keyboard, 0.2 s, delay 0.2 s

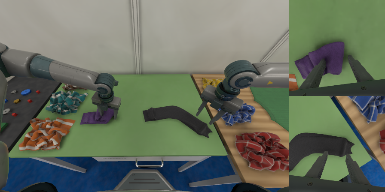R 298 463 272, 0 100 0, 71 0 -70, 56. L -209 544 334, -19 98 4, 97 19 -16, 70. Base. Head 0 48. Camera 1371, 0 75 67, 100 0 0

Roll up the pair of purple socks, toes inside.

L> f1 x1
